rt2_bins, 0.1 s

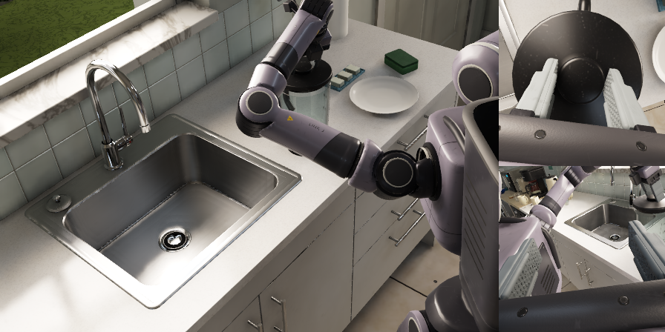R 291 -70 386, -13 99 -7, 99 13 -2, 94. L 479 374 258, 41 12 -90, 29 -96 1, 51. Camera -871 529 1085, 76 0 -64, -7 -99 -8

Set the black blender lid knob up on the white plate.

0 128 128 128 128 128 128 0 128 128 131 128 128 128 144
